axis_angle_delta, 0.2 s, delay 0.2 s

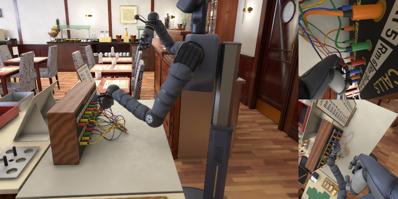R 394 -130 521, -1 91 -41, 32 -38 -87, 11, tips 17 29 106, 17 66 108, 6 43 74, -10 41 66, -21 39 59. L 635 -32 183, 78 -62 -1, 8 8 99, 0, tips 17 -39 105, 19 -52 107, 6 -44 66, -10 -41 58, -22 -40 53. Camera -27 1197 635, 25 -92 -31, -96 -27 1

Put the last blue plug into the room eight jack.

right position: 0.4 0.1 -0.1; rotation: -0.23 0.87 0.44 0.2; gripper: 1.1; thumb: 0.0 0.0 0.0; index: -0.1 0.0 0.0; middle: 0.0 0.1 -0.1; ring: 0.0 0.0 0.0; little: 0.1 0.0 0.0
left position: 0.0 0.1 -0.1; rotation: 0.05 -0.21 0.98 0.4; gripper: 0.0; thumb: 0.3 -1.6 -1.0; index: 0.4 1.6 -1.1; middle: 0.0 0.0 -0.3; ring: 0.0 0.0 -0.1; little: 0.0 -0.1 -0.2
